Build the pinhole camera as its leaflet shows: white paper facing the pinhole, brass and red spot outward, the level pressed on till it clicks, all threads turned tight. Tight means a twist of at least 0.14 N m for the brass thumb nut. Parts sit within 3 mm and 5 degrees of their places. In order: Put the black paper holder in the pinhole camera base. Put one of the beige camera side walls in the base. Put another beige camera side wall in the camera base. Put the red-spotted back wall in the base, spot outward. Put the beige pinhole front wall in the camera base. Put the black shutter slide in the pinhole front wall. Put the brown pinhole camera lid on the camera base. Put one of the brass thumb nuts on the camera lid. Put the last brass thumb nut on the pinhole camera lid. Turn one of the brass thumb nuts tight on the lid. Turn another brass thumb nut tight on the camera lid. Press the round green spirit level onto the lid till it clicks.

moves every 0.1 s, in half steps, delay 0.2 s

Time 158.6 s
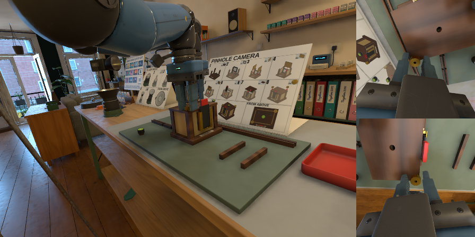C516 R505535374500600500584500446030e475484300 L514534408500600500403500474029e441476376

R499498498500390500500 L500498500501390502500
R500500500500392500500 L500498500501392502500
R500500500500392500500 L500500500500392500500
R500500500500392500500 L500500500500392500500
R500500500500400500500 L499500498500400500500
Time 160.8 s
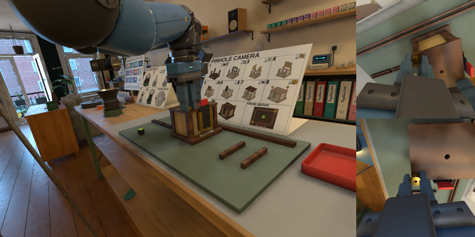C516 R504535374500600500576500565020e475484300 L514534408499600500497500400020e441476376

R500500500500608500500 L500500500499608498500
R500500500500608500500 L500500500500608500500
R500500500499608498500 L500500500500608500500
R500500500499610498500 L500500500500610500500
R500500500500610500500 L500500500500610500500
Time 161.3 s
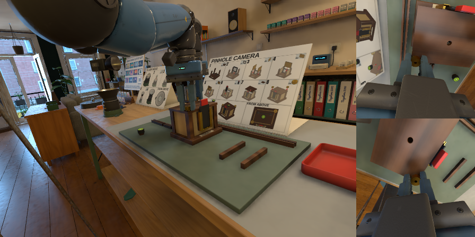C516 R504535374500600500595500468020e475484300 L514534408500600500413500452020e441476376

R500500500500608500500 L500500500500608500500
R500500500500608500500 L500500500499608498500
R500500500500608500500 L500500500497608500500
R500500500500602500500 L500500500498602501500
R500500500500562500500 L500500500500562500500
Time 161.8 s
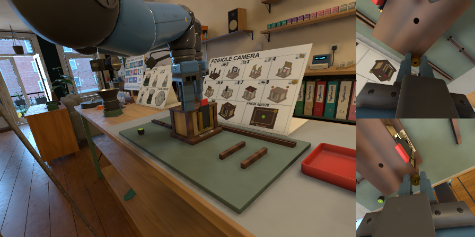C516 R504535374500600500519500402020e475484300 L514534408500600500414500552020e441476376

R500500500500520500500 L500500500500520500500
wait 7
R500500500500500500510 L500500500500500500510
hold
hold
hold
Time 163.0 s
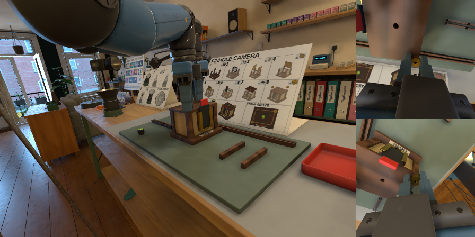C516 R504535374500600500481500402020e475484300 L514534408499600500440500580020e441476376

hold
hold
R500500500500474500500 L499498498500474500500
R500500500500430500500 L499498498500430500500
R500500500500402500500 L500500500500402500500
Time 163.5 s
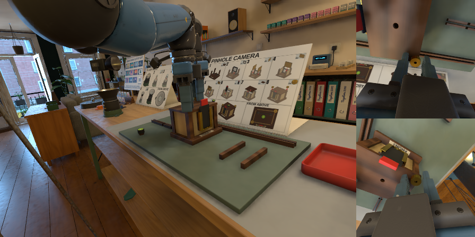C516 R504535374500600500481500402030e475484300 L515535408499600500440500580030e441476376

R499500498500394500500 L498500501502394499500
R500500500500392500500 L500498500502392499500
R500500500500392500500 L500498500500392500500
R500498500500392500500 L500498500500392500500
R499498498500392500500 L500500500501392502500
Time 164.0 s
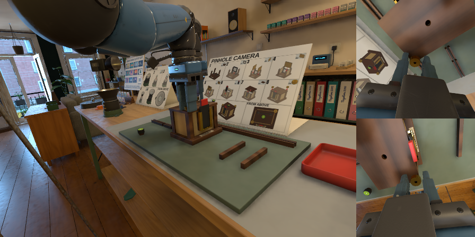C516 R504535374500600500563500422030e475484300 L514535408500600500400500505030e441477376

R499500498500392500500 L500500500500392500500
R500500500500390500500 L500500500500390500500
R500500500500390500500 L499500498500390500500
R500500500500392500500 L500498500500392500500
R500500500500392500500 L500500500500394500500
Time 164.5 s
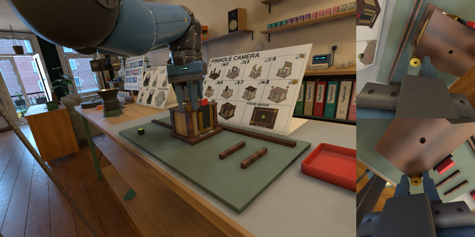C516 R504535374500600500599500516030e475484300 L514535408500600500446500416030e441476376

R500498500500392500500 L500500500500392500500
R500498500500418500500 L499500498500416500500
R500500500500462500500 L499498498500460500500
L500498500
hold
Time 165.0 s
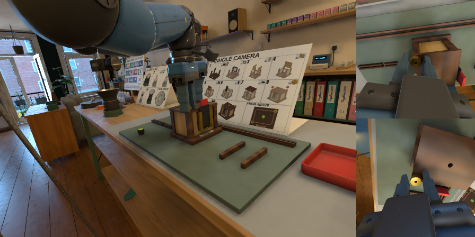C516 R504535374500600500543500590030e475484300 L514535408500600500538500407030e441477376

R499498498500500500500
hold
R500500500
R500500500500500500470 L500500500500500500470
hold
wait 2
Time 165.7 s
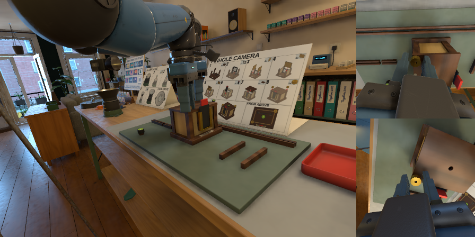C516 R504535374500600500539500592030e475484300 L514534408500600500542500409030e441476376

hold
hold
hold
hold
R500500500500524500500 L499500498500524500500
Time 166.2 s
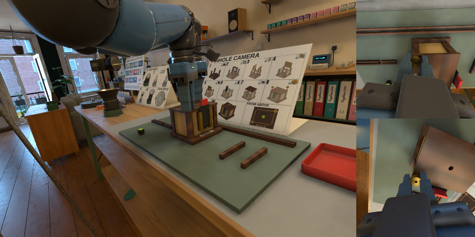C516 R504535374500600500539500592020e475484300 L514534408500600500542500409020e441476376

R500500500500568500500 L499500498500568500500
R500500500500598500500 L500500500500598500500
R500500500500604500500 L500500500500606500500
R500500500500606500500 L500500500500606500500
R500500500500606500500 L500500500500606500500
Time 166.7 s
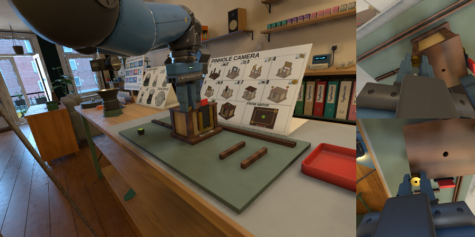C516 R504535374500600500581500558020e475484300 L514534408500600500488500401020e441476376

R500500500500606500500 L500500500500606500500
R500500500499606498500 L500500500500604500500
R500500500499606498500 L500500500498604501500
R500500500500604500500 L500500500498606501500
R500500500500588500500 L500500500500588500500
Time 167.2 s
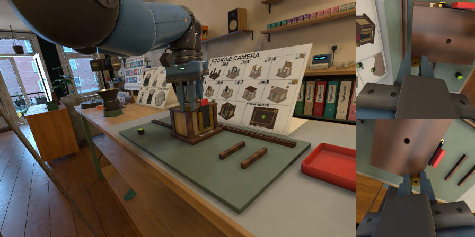C516 R504535374500600500592500461020e475484300 L514535408500600500410500457020e441476376

R500500500500556500500 L500500500500556500500
R500500500500532500500 L500500500500532500500
R500500500500522500500 L500498500500522500500
R500500500500516500500 L500498500500516500500
hold
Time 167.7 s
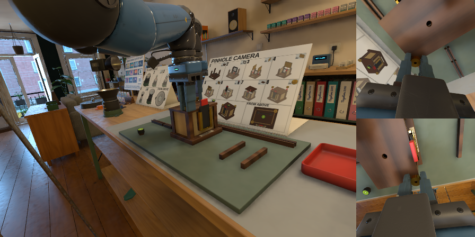C516 R504535374500600500554500416020e475484300 L514535408500600500401500516020e441476376

hold
R500500500500540500500 L500500500500540500500
R500500500500580500500 L500500500499580498500
R500500500500592500500 L499500498500592500500
R499500498499588498500 L497500500500586500500
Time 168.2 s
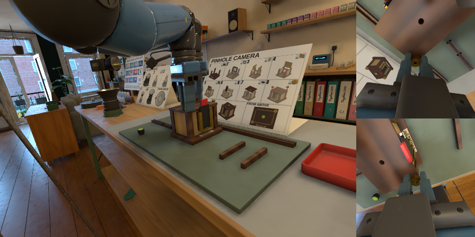C516 R504535374500600500531500405020e475484300 L515535408500600500409500541020e441476376

R499500498499556498500 L497498500498554501500
L498498501500520500500
L498498501500504500500
hold
R500500500500500500510 L498498501500500500518
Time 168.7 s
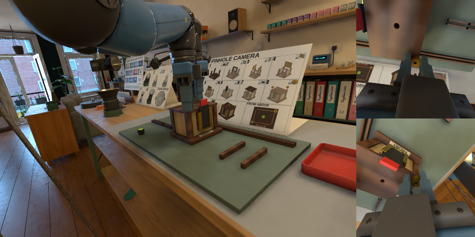C516 R504535374500600499481499402020e475484300 L515535408500600500440500580020e441476376

hold
hold
hold
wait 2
L499498498
L493482498500498500500
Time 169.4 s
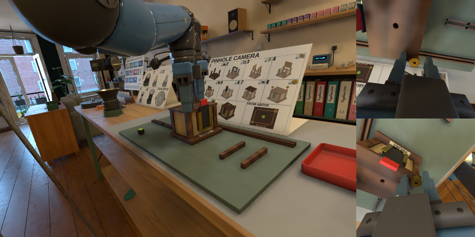C516 R504535374500600499481499402030e475484300 L514534408500600500440500580038e441476376

R499496498 L482466499500496500500
R501480494500502500500 L448474498500490500500
R502466483500504500500 L415492495500484500500
R507476454500508500500 L398500496500482500500
R514494423500514500500 L394504494500482500500
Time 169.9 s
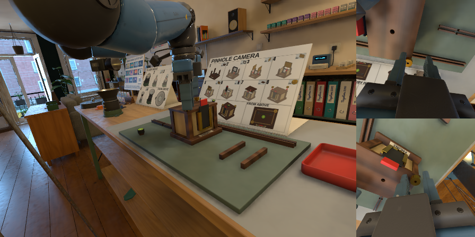C516 R505532373500600500480500402030e475484300 L506530407500600500436500577038e436479375

R517504411500516500500 L395520492500482503500
R518504415500514500500 L401536493500480503500
R514504436500512500500 L411550493500480500500
R509504460499508498500 L418562495500482500500
R504502482 L425566498500482503500
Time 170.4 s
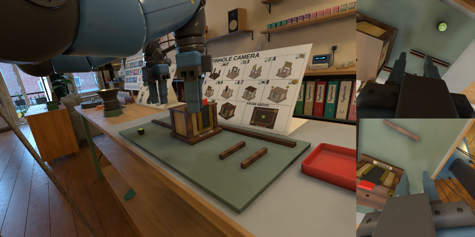C516 R509531353500600500468500405030e471488286 L478535406500600500423500564038e413488366

L430560498501484502500
R500500500 L448546498500490500500
L465530497500496500500
L483514498
hold
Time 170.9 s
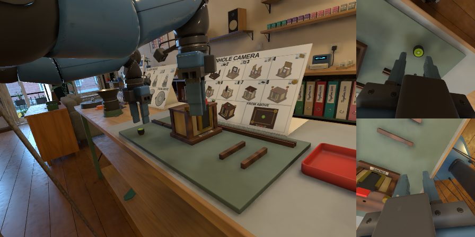C516 R510531349500600500466500406030e469489282 L460550405500600499415500553038e397489357

hold
hold
hold
hold
L500514500
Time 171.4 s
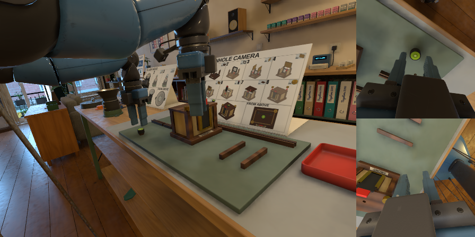C516 R510531349500600500466500406030e469489282 L459551405500600500415500553038e396489356

L500530500
L500532500
L500526500
L500514500
hold
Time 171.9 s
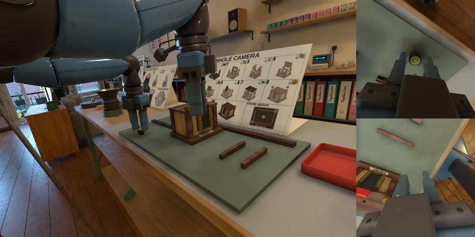C516 R510531349500600500466500406030e469489282 L459557405500600500415500553038e396489356

hold
L499500498500500500462
hold
hold
hold
hold
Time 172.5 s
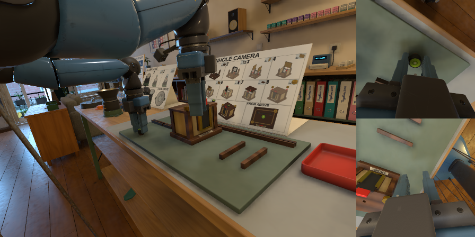C516 R510531349500600500466500406030e469489282 L459558405500600500415500553025e396489356

hold
L502496499500498500500
L509480498500492500500
L518464497500484500500
L534448491500466500500
L547438486500448500500
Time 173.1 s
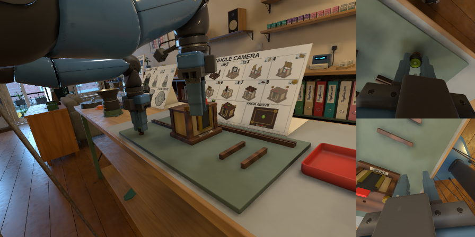C516 R510531349500600500466500406030e469489282 L460556405500600500413500549024e397489356

L556430484500440500500
L559428485498436501500
L562432485498436501500
L565440483500436500500
L570454479500436500500
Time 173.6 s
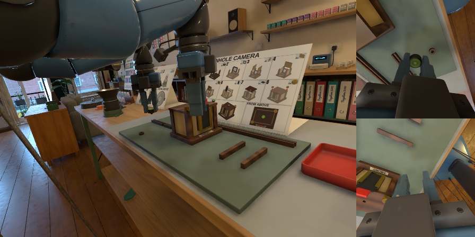C516 R510531349500600500466500406030e469489282 L474537401500600500400500498024e404489361

L577468478500434500500
L584484478500434500500
L586496477500436500500
L580504476499442498500
L570510479499450498500
